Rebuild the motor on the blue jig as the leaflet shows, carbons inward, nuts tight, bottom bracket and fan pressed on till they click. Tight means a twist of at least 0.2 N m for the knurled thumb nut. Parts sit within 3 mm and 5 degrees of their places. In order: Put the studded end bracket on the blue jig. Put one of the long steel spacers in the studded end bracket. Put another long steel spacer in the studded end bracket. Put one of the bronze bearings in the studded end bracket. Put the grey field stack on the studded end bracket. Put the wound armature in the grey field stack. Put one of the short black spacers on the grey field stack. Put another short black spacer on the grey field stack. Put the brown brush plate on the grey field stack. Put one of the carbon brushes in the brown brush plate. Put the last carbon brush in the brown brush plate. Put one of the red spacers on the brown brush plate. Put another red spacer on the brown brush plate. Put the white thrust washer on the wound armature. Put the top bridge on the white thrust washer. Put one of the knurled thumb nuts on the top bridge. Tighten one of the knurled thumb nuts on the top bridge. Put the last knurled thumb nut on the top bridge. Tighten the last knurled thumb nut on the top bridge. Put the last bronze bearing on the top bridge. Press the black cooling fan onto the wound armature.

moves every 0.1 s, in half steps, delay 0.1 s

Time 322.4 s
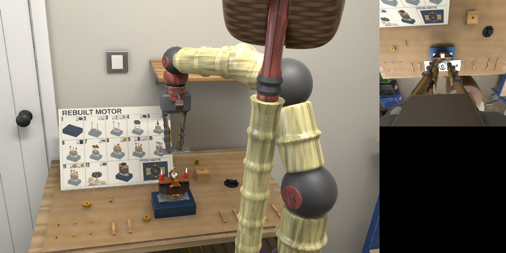C523 R500625517500600500598500521024e559547432

R506508489
R509522482
R510530477500498500500
R507528480
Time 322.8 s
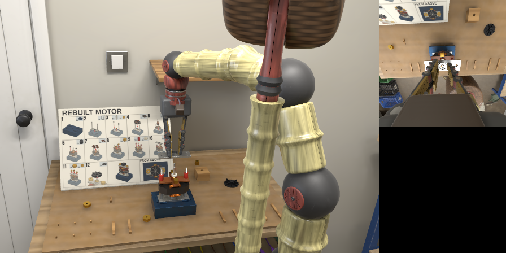C523 R500629515500600500598500522024e560547430

R507524488
R504518495
R504506498
hold
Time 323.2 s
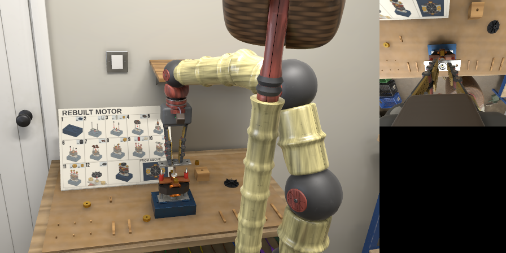C523 R501635513501600500597499522024e561547429

hold
R503496500
R503500500
R502510501
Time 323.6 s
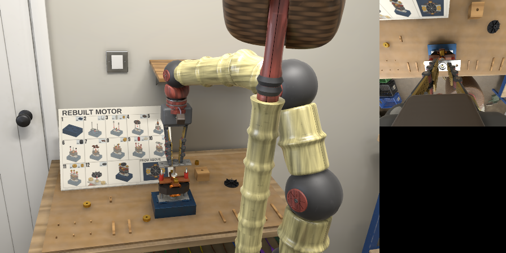C523 R501635513501600500597500522024e561547429

R500520500
R501522498
R504516498
R503506500
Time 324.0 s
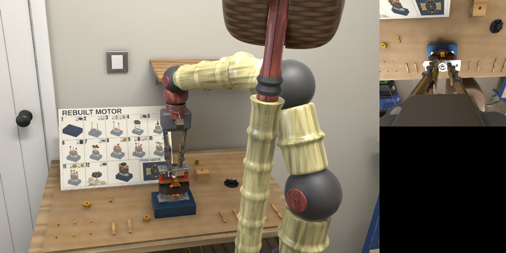C523 R501639513501600500597499522024e560547430

R503500500
hold
hold
R504512498
R504526498
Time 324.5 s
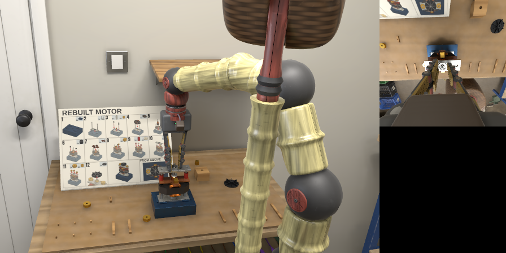C523 R501640513500600500597500522024e560547430

R503520500
hold
hold
R502498497500500500510
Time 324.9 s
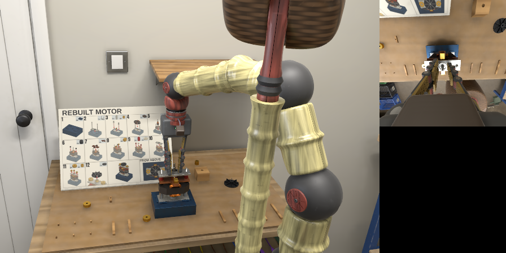C523 R501644513500600500597500522024e559548431

hold
hold
R503498500
hold
hold
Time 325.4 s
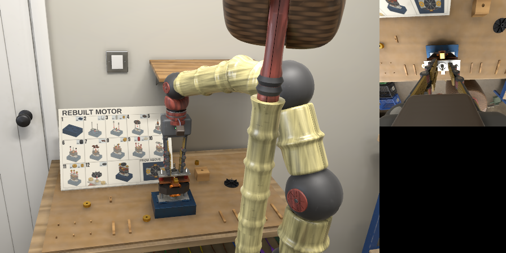C523 R501644513500600500597500522034e559548431

R501496498
R501480498
R503462500
R503448500
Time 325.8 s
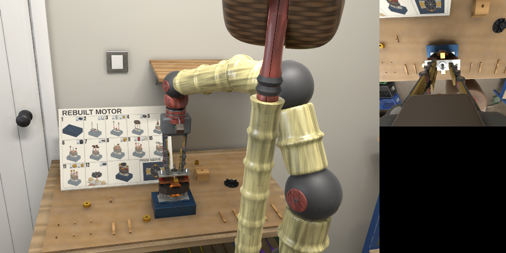C523 R500640513500600500597500522034e560547430

R497444498500500500509
R481450496
R462460494
R445476494500496500500
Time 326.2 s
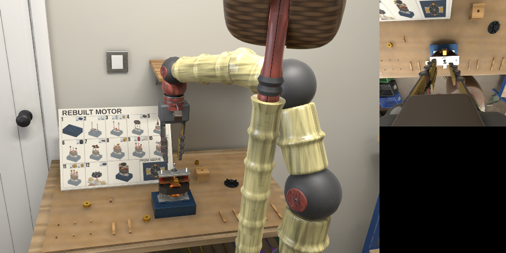C523 R498631512500600500597500522034e560547429

R430494493500492500500
R413518493500488500500
R399540492499486502500
R393558493500486503500
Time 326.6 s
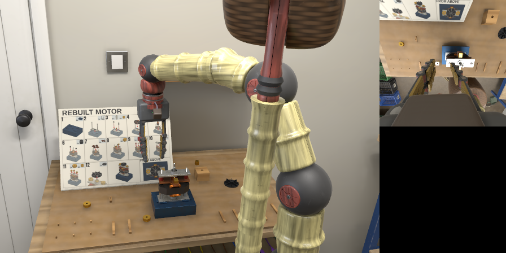C523 R477634511501600499595499530043e548550437

R395568494500486503500
R396572492500486503500
R398574494500484503500
R398574494500484503500
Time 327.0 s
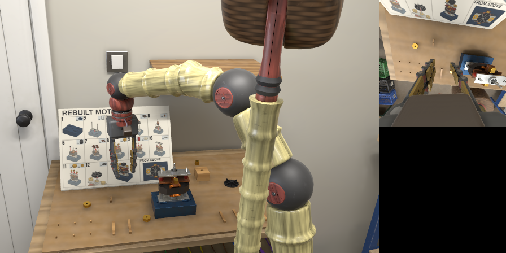C523 R454649511501600500592499540043e532559445

R400574493500488503500
R405570494502492504500
R415564494
R436546495
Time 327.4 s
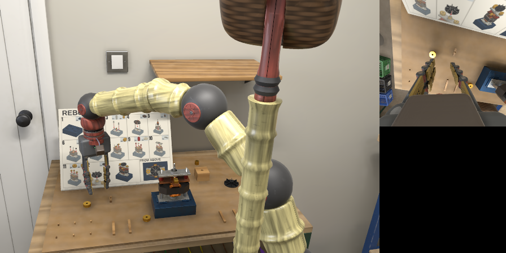C523 R435663510501600500589499546043e519567450

R460530497500500503500
R483510500
R497500500
hold
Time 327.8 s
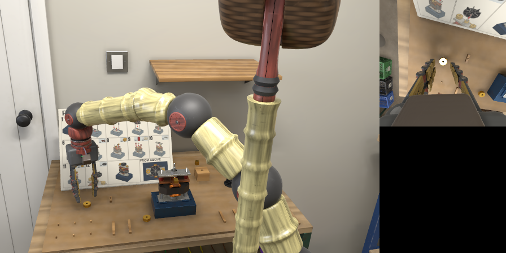C523 R427669510500600500589500546043e511574452

hold
R502508501500500500493
R503520502
R503530502
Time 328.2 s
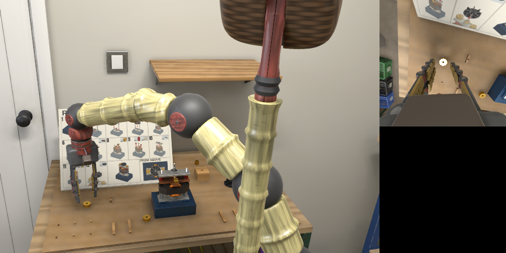C523 R427672510500600500589500546043e511575453

R503530502
R503524502
R504514501
R503504500
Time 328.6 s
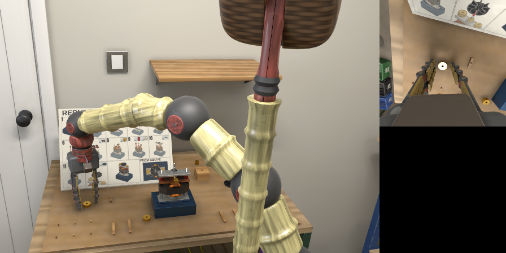C523 R427678511500600500589500546043e510577454

hold
R503496500500500500474
hold
hold
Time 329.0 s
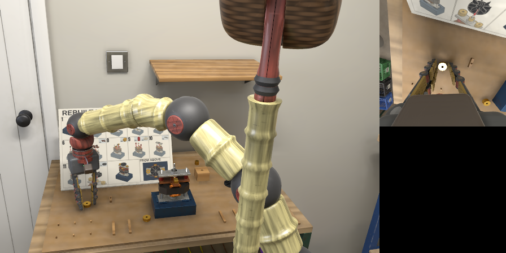C523 R427678511500600500589500546029e510577454

hold
hold
hold
hold
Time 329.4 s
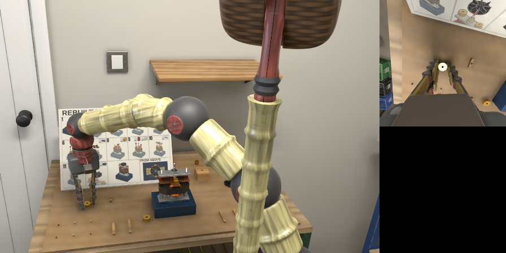C523 R427678511500600500589500546023e510577454

R504494498500500500490
R513480500
R526464499500496500500
R554442501500478503500
R583430499499458502500
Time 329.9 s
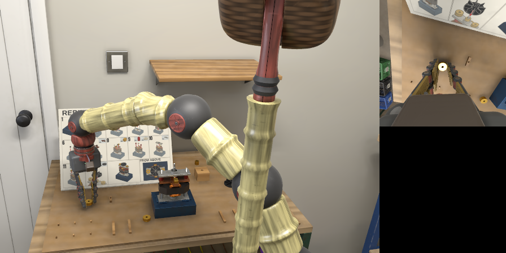C523 R429675511500600500588500547023e512574453

R600420500500442500500
R606420502500432497500
R607420500500428497500
R609422501500428497500
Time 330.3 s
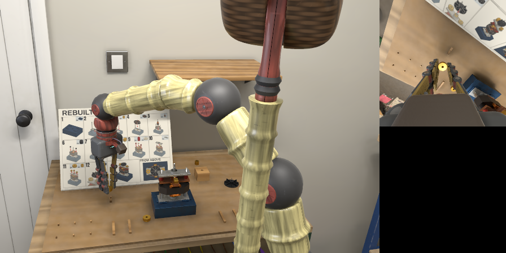C523 R449659511499600501563500578022e528561447

R610420500500430497500
R608420498500430497500
R604424498500434497500
R594432498500440497500
